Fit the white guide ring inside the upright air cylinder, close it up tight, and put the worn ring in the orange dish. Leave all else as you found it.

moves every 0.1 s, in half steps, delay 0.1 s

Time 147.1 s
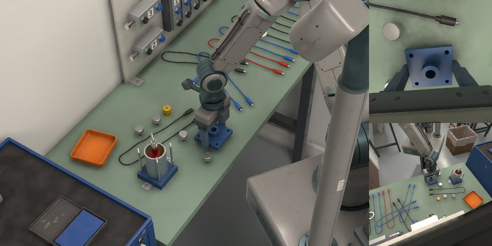C547 R504829544501600500557500582079e557702548

hold
hold
R500502500500500500516
hold
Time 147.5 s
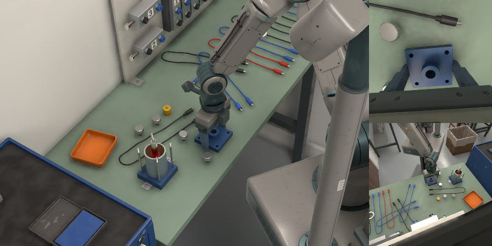C547 R504830544500600500557500582079e557702548

hold
hold
R500496500
R500478500
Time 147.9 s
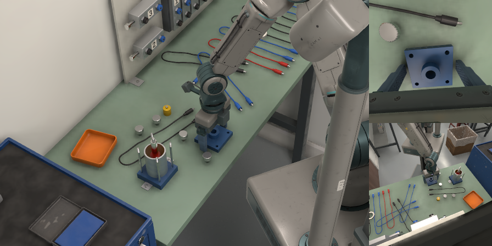C547 R504830544500600500557500582095e557702548

R499454498
R493434494
R482424486
R463418473
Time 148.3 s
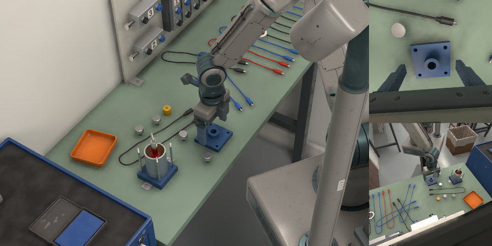C547 R503818543500600500557500582095e562695543

R447414459e502472468
R434416449
R428422446
R424426443
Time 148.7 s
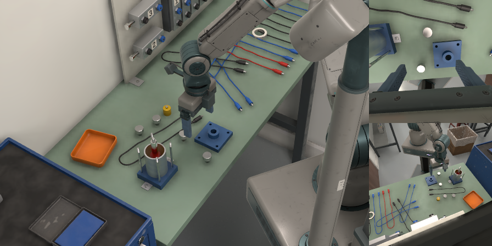C547 R491802534500600500557500582095e560690536

R421432440
R420438438
R417446437e452508483
R426462442e450514488
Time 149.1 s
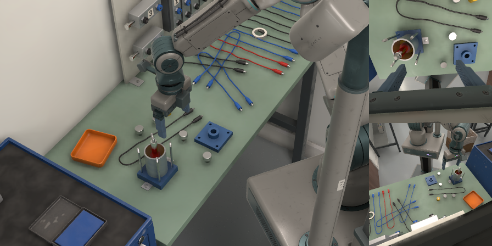C547 R476790523501600500557500582095e554689531

R438482454e452518492
R459506471
R479522483
R493520494
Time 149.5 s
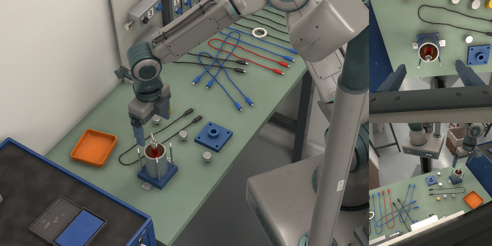C547 R465788514501600500557500582095e543693529

hold
hold
hold
hold
R500528500500500500460
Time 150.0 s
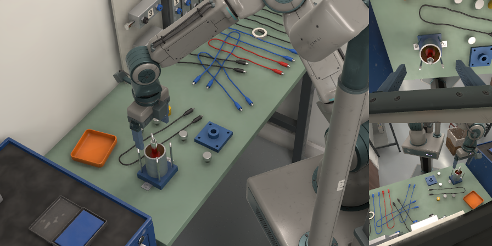C547 R465789513500600500557500582095e543693529

R500554500500500500460
R500568500500500500460
R500558500498500501478
R503536501
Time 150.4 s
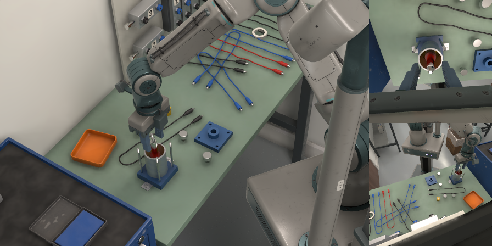C547 R465801513500600500557500582033e538698531

hold
R500500500
hold
hold
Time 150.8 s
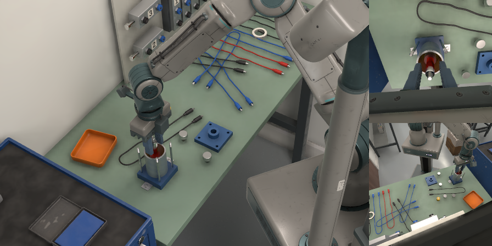C547 R465802514500600499557501582033e538698532

R500500500501500502467
hold
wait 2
R500492500
R500478500
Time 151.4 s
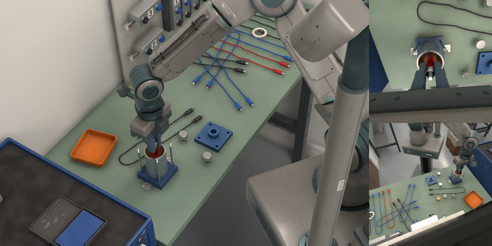C547 R465803514499600500557501582015e538698531

R500456500e514488498
R500434500502500499500
R500416500
R500394500500500500500
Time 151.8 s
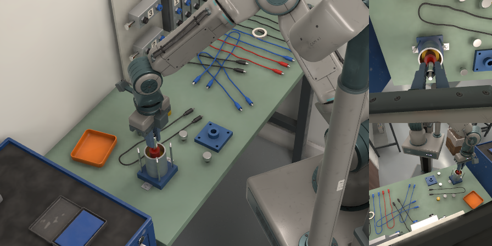C547 R465794514500600500557500582015e542694530

R503380501
R506378504e538466478
R511394508
R518412516500502500500
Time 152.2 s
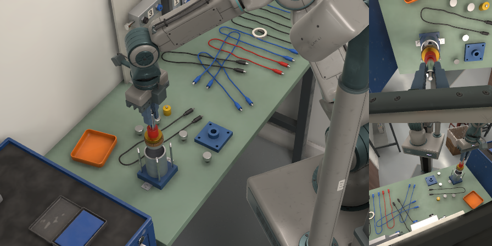C547 R465770514500600500557500582015e550687525

R534440526
R546468536500502500500
R560500547500502500500
R573528556500504500500e560484500
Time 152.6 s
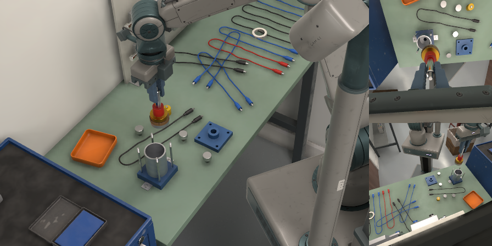C547 R473760520500600500558500582015e560682522

R580552562e558490506
R580570562500504500500e550496512
R576580557
R574586553501504497500
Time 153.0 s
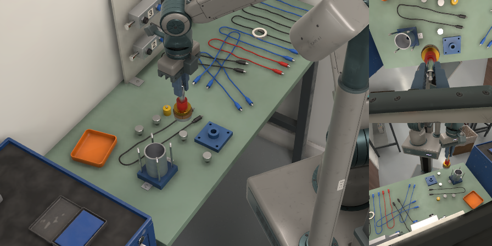C547 R488772532499600500560501580015e571681524

R569588551
R562586546500502500500
R548574535
R530558521500502500500e504518531
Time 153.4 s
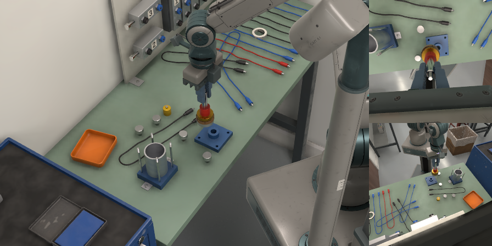C547 R501790542500600500561500579015e574683530

R513538509
hold
R503500501
hold
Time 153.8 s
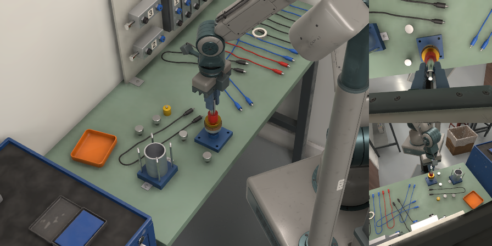C547 R504797544500600500561500579015e573685533

hold
R500510500
R502520499
R502518499
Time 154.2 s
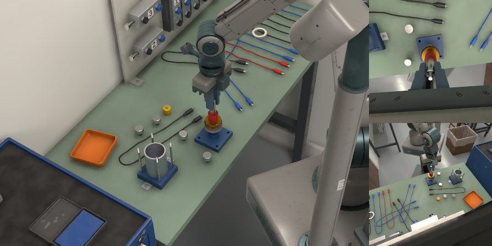C547 R504798544500600500562500579015e572686534

hold
hold
hold
hold
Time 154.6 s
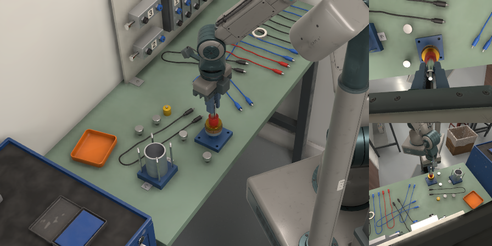C547 R504800544500600500561500579015e572686534

R500504500
R500508500
R500508500
hold
hold
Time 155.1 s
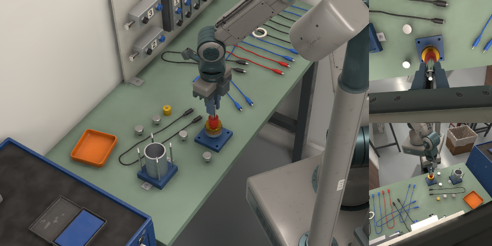C547 R504802544500600500561500579015e571687535

R500500500500500500528
hold
hold
hold
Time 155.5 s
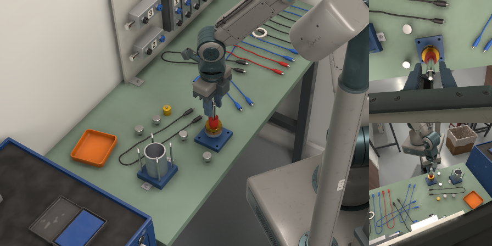C547 R504802544500600500561500579043e571687535

R500512500
R500534500
R501550502
R501552502
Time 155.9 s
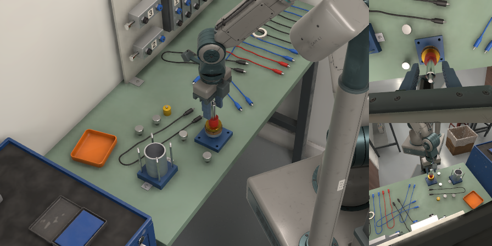C547 R504806544500600500561500579043e569689538

R500540500
hold
hold
hold
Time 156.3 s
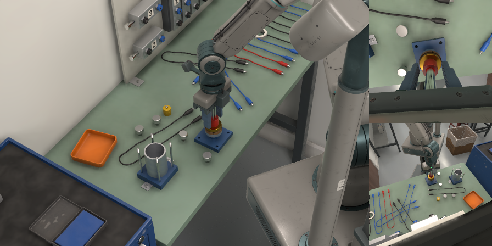C547 R504813545500600500561500579043e566692540

hold
R500500500500500500460
R500500500500500500460
R500500500500500500468
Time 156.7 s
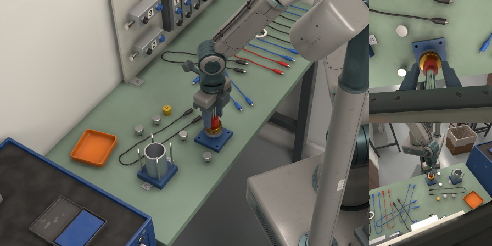C547 R504812545500600500561500579027e566692540

hold
R500498500
R500488500
R500476500
R500456500
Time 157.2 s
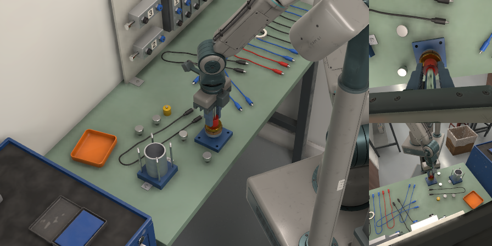C547 R504811545500600500561500579027e567690539

R503442501e532478478
R500420500e540472468
R500410500
R500420500
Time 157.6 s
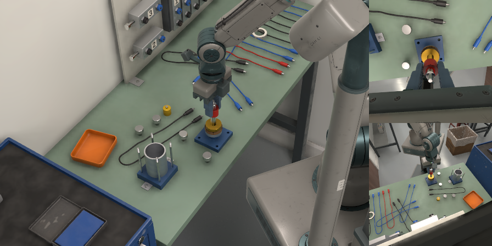C547 R504798545500600500562500579027e574685532

R500442500
R501468502
hold
hold
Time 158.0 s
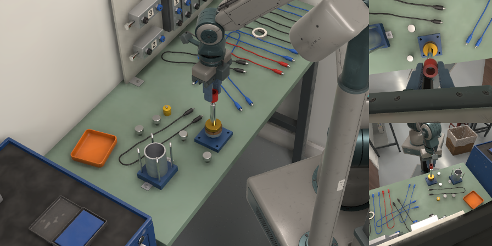C547 R504787545500600500561500579027e577682528

hold
R499486507500514500500
R500474518500530500500
R500490538500546500500
